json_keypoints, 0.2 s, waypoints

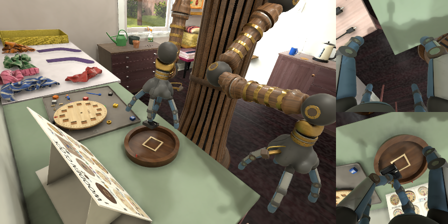R 597 -80 122, 24 -3 -97, 95 21 23, 3, tips 0 -10 178, 116 0 177, 0 13 179, -116 0 177. L 629 439 106, 0 0 -100, 0 -100 0, 195, tips 0 110 179, 110 0 179, 0 -110 179, -110 0 179. Base. Camera 1187 285 603, -76 -37 -54, -50 86 10
{"right": {"points": [567.9, -75.7, 237.9, 586.2, -82.1, 119.0, 607.8, -77.3, 124.2], "thumb": [0.0, -9.8, 178.4], "index": [115.7, 0.0, 177.0], "middle": [0.1, 12.6, 178.7], "ring": [-115.8, 0.0, 177.0]}, "left": {"points": [629.6, 439.2, 225.9, 629.3, 331.5, 105.9, 629.3, 546.9, 106.0], "thumb": [0.0, 109.7, 178.8], "index": [109.8, 0.0, 178.8], "middle": [0.0, -109.8, 178.8], "ring": [-109.8, 0.0, 178.8]}, "base": [0.0, 0.0, 0.000]}

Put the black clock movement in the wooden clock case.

{"right": {"points": [575.6, -79.3, 237.4, 594.9, -85.9, 118.7, 613.9, -81.4, 123.2], "thumb": [0.0, 4.4, 169.5], "index": [116.4, 0.0, 176.4], "middle": [0.1, -10.3, 163.8], "ring": [-116.4, 0.0, 176.3]}, "left": {"points": [629.5, 439.2, 225.9, 629.3, 331.7, 105.7, 629.3, 547.1, 106.0]}, "base": [0.0, 0.1, 0.000]}
